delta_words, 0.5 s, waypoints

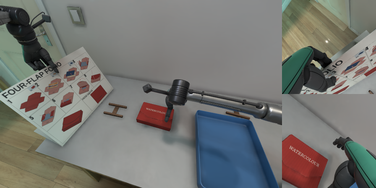R 126 451 374, 0 100 0, 30 0 96, 96, tips 15 -32 111, 21 125 112, 4 126 112, -12 127 109, -29 121 88. L -397 316 482, 46 86 -20, 77 -51 -40, 18, tips 15 -30 124, 24 -63 126, 6 -64 125, -10 -40 66, -21 -39 59. Base. Head 4 38. Camera 1317, -1 70 72, 100 1 0

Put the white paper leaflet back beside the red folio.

R right 101 up 27 near 45 tipnear 2 ccw 1t500500500i500500500m500499501r500500500l500500500 L right 0 close 17t500492500i500511499m500510500r500500499l500500500 B500500500
